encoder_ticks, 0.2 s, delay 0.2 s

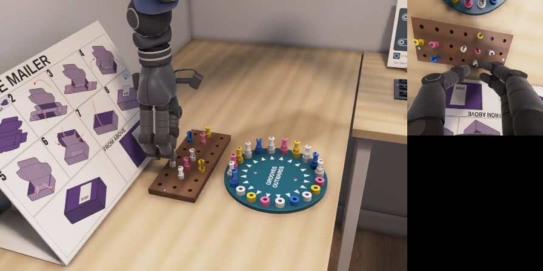R joints 128 21 -123 88 -72 39 57, 830 -106 61, -5 5 -100, -10 99 5, 21, tips 0 -23 177, 15 21 178, -15 21 178. Torso joints 313. Base. Camera 477 541 538, 33 -78 -53, -93 -36 -5
3500,2285,649,3047,1224,2488,2695,21,0,-23,177,15,21,178,-15,21,178,313,0,0,2048

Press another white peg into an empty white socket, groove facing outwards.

3486,2289,652,3054,1232,2473,2703,9,0,-15,177,15,14,178,-15,15,178,313,0,0,2048
